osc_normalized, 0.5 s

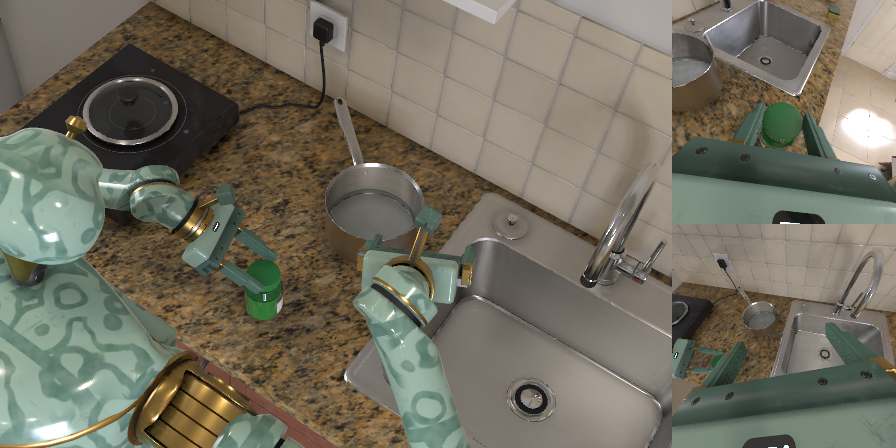R 396 -317 408, 79 23 -57, 37 -92 13, 110. L 379 -64 159, 23 -79 -57, -96 -29 1, 53. Camera -279 -588 1391, 52 31 -80, 57 -82 5

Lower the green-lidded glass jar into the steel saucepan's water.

[0.000, 0.000, 0.000, 0.000, 0.000, 0.000, -1.00, 0.558, -0.078, 0.366, -0.014, -0.001, 0.294, 0.22]
